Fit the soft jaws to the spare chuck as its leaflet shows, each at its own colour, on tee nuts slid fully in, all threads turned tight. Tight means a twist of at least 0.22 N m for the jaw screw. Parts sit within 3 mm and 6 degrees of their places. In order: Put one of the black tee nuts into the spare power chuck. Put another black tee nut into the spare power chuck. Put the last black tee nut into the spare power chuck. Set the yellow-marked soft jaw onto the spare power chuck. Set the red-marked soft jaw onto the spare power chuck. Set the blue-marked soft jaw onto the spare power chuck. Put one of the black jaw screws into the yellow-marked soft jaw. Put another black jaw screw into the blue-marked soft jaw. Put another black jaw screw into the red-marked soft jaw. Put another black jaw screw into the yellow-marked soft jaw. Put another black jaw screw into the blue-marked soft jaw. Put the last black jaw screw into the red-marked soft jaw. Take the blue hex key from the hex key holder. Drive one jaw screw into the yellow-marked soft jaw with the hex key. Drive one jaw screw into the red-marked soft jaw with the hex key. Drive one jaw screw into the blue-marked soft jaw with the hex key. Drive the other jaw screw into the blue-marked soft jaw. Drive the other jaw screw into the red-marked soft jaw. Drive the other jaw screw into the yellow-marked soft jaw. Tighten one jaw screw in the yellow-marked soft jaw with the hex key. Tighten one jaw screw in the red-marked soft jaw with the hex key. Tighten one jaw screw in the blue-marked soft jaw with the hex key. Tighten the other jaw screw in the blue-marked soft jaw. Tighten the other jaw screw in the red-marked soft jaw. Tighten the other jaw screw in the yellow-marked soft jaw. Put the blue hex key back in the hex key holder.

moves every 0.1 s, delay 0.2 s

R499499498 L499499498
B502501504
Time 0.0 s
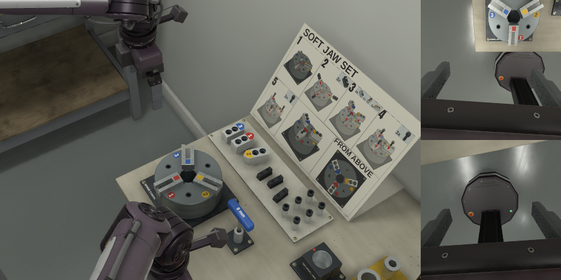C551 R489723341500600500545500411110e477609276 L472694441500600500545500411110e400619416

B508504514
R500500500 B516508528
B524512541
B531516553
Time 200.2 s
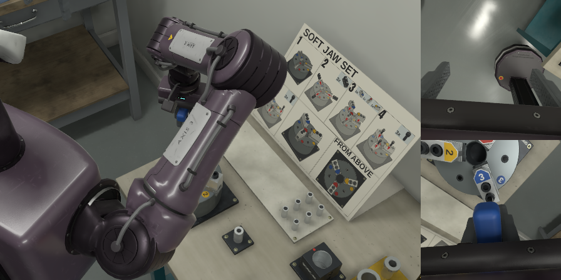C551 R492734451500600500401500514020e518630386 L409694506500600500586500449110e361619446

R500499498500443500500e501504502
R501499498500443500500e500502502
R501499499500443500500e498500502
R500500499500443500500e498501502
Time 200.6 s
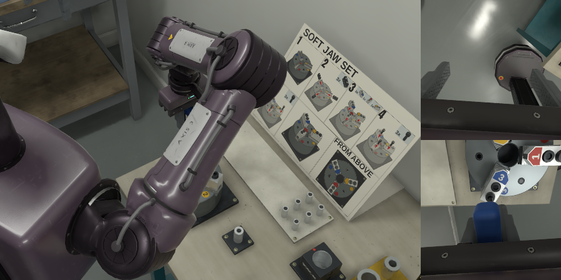C551 R492734451500600500426500433020e518630387 L409694506500600500586500449110e361619446

R500500499500443500500e501503502
R500499498500443500500
R501499498500447500500
R500502499501467500500
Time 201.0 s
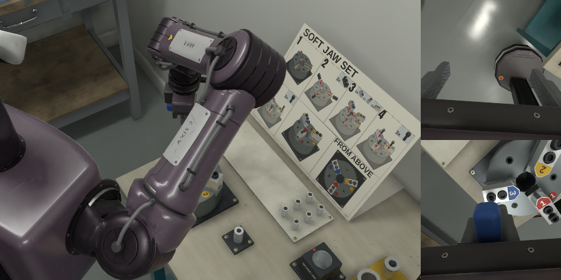C551 R492734451500600500504500400020e518630387 L409694506500600500586500449110e361619446

R500504498500489500500
R500503498500498500500
hold
hold
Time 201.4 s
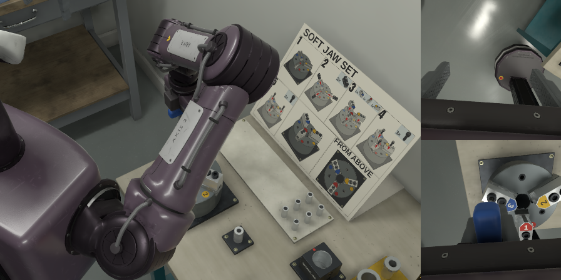C551 R492735451500600500553500415020e515627387 L409694506500600500586500449110e361619446

hold
R501499498
R502494496
R506489488
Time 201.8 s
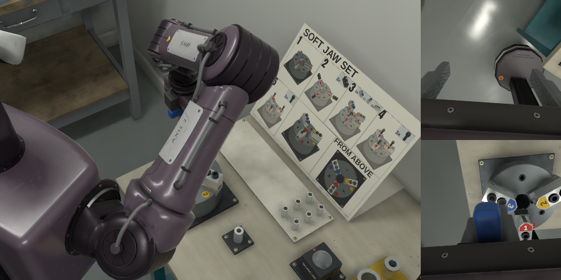C551 R492735451500600500554500416020e515627387 L409694506500600500586500449110e361619447

R509486480
R509489479
R508494484
R504498492
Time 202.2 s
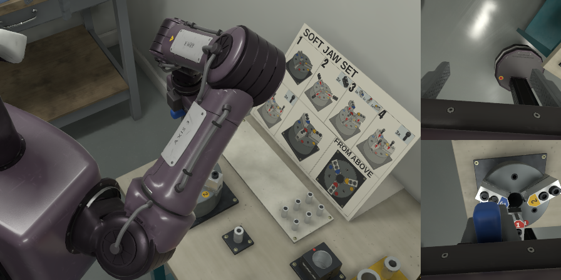C551 R494731447500600500553500415020e517625381 L409694506500600500586500449110e361619446

hold
R500500499
hold
hold
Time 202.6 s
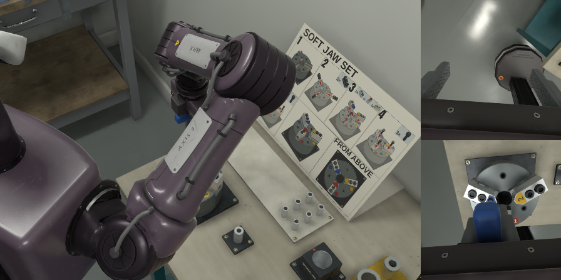C551 R496730443500600500553500415020e519624378 L409694506500600500586500449110e361619446

hold
hold
R501499498
hold
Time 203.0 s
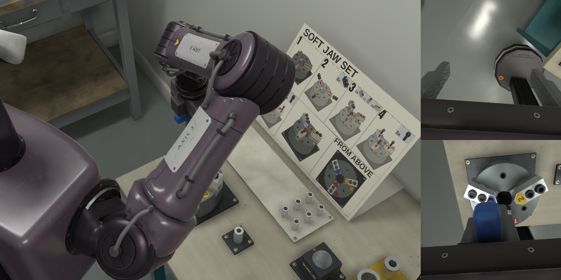C551 R496730443500600500553500415020e519623378 L409694506500600500586500449110e361619446

hold
R500499498
hold
R498500502
R494501510
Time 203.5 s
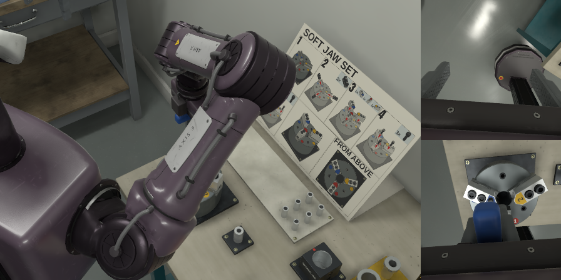C551 R496730443500600500553500415020e519623378 L409694506500600500586500449110e361619446

R491504515
R491507517
R493508513
R497505505
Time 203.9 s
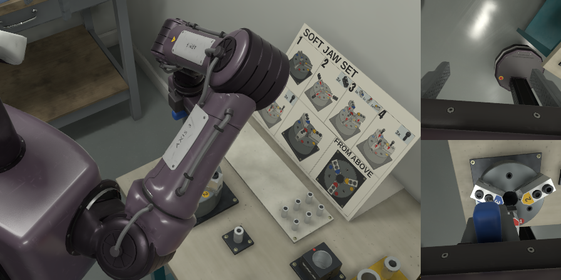C551 R494731447500600500553500415020e517625382 L409694506500600500586500449110e361619446

R500502499
R501501498
R500502498
R500504499
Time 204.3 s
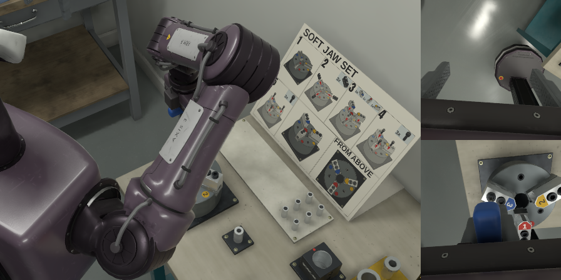C551 R492734451500600500553500415020e515627386 L409694506500600500586500449110e361619446

R500505499
hold
hold
hold
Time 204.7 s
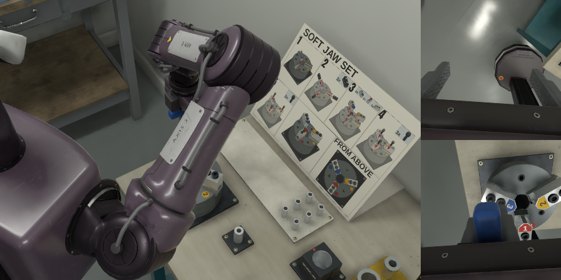C551 R492736451500600500553500415020e515628387 L409694506500600500586500449110e361619446

R500499498500524500500
R500499498500549500500
R500499498500557500500
R501499498500557501500
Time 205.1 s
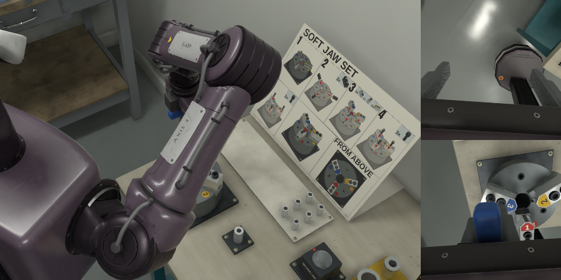C551 R492736451500600500540500408020e516629387 L409694506500600500586500449110e361619446

R500499498500557501500
R500499498500557500500
R500499498500557500500
R500499498500557500500
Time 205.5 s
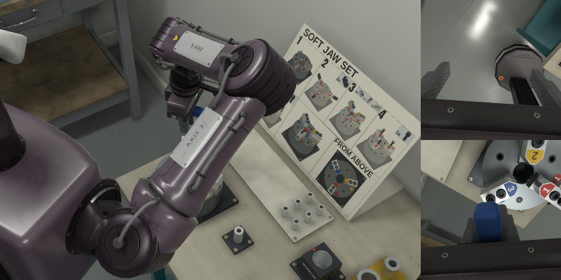C551 R492736451499600500455500411020e523636387 L409694506500600500586500449110e361619446

R500500498500557500500e505512504
R500500498500557500500
R500499498500557500500e504511503
R500499498500558500500e499504503
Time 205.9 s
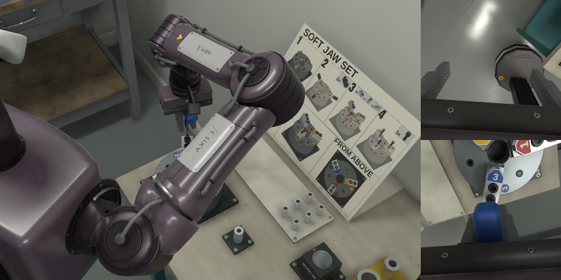C551 R492736451500600500402500479020e526641388 L409694506500600500586500449110e361619446

R500499498500558500500e499503503
R500499498500557500500e498500502
R500500498500557500500e499501502
R500499498500557500500e498500502
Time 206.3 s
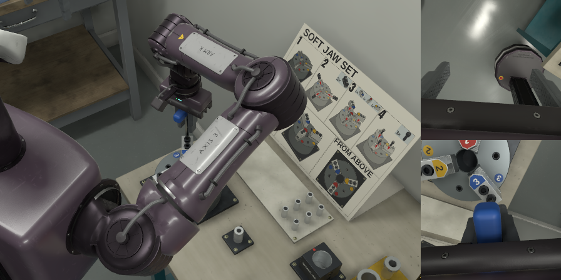C551 R492736451500600500422500562020e528644388 L409694506500600500586500449110e361619446

R500499498500557500500e499501502
R500500499500558501500e498500502
R500500499500558501500e499502502
R500499498499557500500e498500502
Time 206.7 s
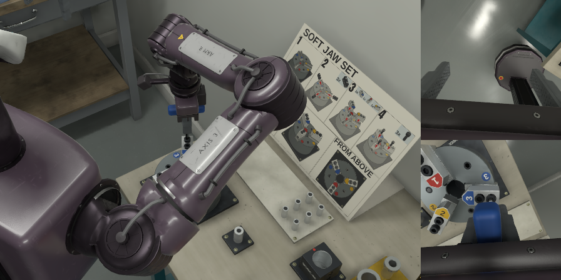C551 R492736451500600501498499600020e528644388 L409694506500600500586500449110e361619446

R500499498499557500500e498499502
R500499498500558500500e499501502
R500499498500558500500e499500501
R500499498500553501500e499500501
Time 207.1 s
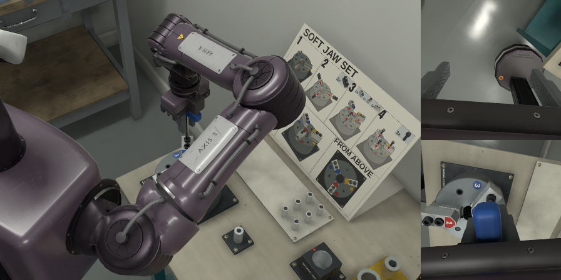C551 R492736451500600500576500565020e527644389 L409694506500600500586500449110e361619446

R500496498500531501500
R500494498500504500500
R500495498500476500500
R500497498500454500500e492489500
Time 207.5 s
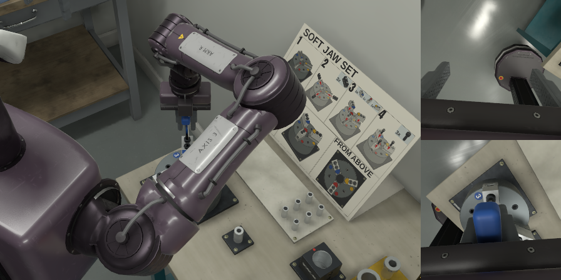C551 R492736451500600500600500499020e527643388 L409694506500600500586500449110e361619446

R500498499500445500500
R500499499500443500500
R501500499501443500500
R501499498501443500500
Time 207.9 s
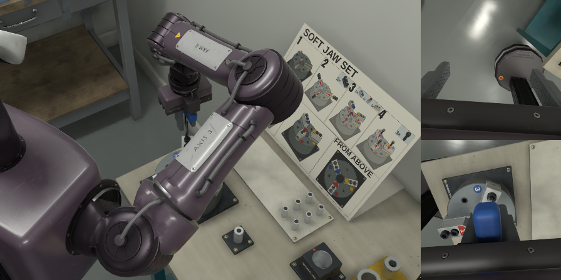C551 R492734451500600500584500554020e525639388 L409694506500600500586500449110e361619446

R500499498500443500500
R500499498500443500500e488487500
R500499498501443500500
R500499498501443500500
